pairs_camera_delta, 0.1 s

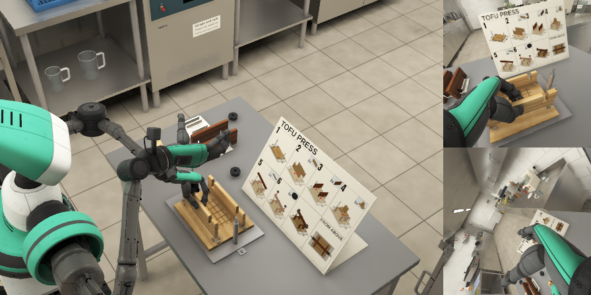R -43 -51 1276, 24 -65 72, 93 36 2, 96, tips 15 -12 123, 21 106 124, 4 106 125, -13 107 122, -28 104 102. L -71 177 1665, 26 90 36, -82 40 -40, 7, tips 15 -36 124, 23 -58 125, 6 -59 125, -10 -43 56, -22 -42 51. Base. Camera 1409, 1 -71 -70

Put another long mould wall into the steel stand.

R: position x=+0 y=+0 z=+0 | L: position x=+2 y=+5 z=+4 rotation rx=+0.8 ry=-1.2 rz=-0.5 grip=-7 thumb thumb_x=+2 thumb_y=-17 thumb_z=-6 index index_x=-2 index_y=+10 index_z=-4 middle middle_x=-1 middle_y=+8 middle_z=-4 ring ring_x=+0 ring_y=+0 ring_z=+1 little little_x=+1 little_y=+1 little_z=+0 | base forward=+0 left=+0 turn_left=+0.0
